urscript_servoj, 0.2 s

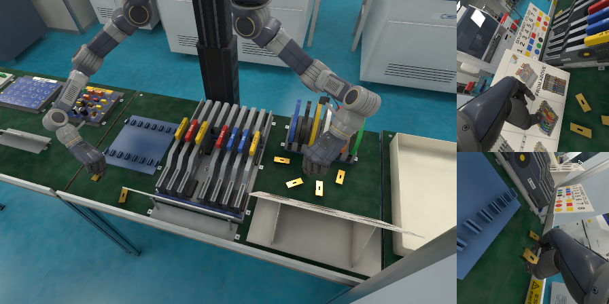R joints 56 58 -82 63 96 -62 -100, 565 -268 868, 35 -2 -94, 5 100 0, 8, tips 15 30 124, 16 63 126, 7 44 68, -10 40 60, -21 40 54. L joints 82 56 -50 77 76 -91 -69, 439 502 1004, 12 12 -99, -71 70 0, 17, tips 15 -24 124, 15 -69 125, 6 -43 74, -10 -40 66, -22 -39 60. Torso joints 641. Base. Camera 927 424 1716, -55 -23 -80, -29 95 -7
servoj([0.9762, 1.0073, -1.4271, 1.0958, 1.6747, -1.0757, -1.7458]) # right
rq_move(233) # right
set_thumb([0.015, 0.030, 0.124]) # right
set_index([0.016, 0.063, 0.126]) # right
set_middle([0.007, 0.044, 0.068]) # right
set_ring([-0.010, 0.040, 0.060]) # right
set_little([-0.021, 0.040, 0.054]) # right
servoj([1.4397, 0.9702, -0.8737, 1.3420, 1.3217, -1.5921, -1.2095]) # left
rq_move(209) # left
set_thumb([0.015, -0.024, 0.124]) # left
set_index([0.015, -0.069, 0.125]) # left
set_middle([0.006, -0.043, 0.074]) # left
set_ring([-0.010, -0.040, 0.066]) # left
set_little([-0.022, -0.039, 0.060]) # left
set_torso([0.641])
set_base([0.000, 0.000, 0.0000])

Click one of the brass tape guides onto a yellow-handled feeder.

servoj([0.9585, 1.0136, -1.4710, 1.2425, 1.6130, -1.0242, -1.5720]) # right
rq_move(255) # right
set_thumb([0.016, 0.041, 0.121]) # right
set_index([0.017, 0.053, 0.123]) # right
set_middle([0.007, 0.044, 0.066]) # right
set_ring([-0.010, 0.041, 0.058]) # right
set_little([-0.021, 0.040, 0.053]) # right
servoj([1.4387, 0.9717, -0.8733, 1.3410, 1.3222, -1.5926, -1.2087]) # left
rq_move(208) # left
set_middle([0.006, -0.043, 0.073]) # left
set_little([-0.021, -0.040, 0.059]) # left
set_torso([0.640])
set_base([0.000, 0.000, 0.0001])
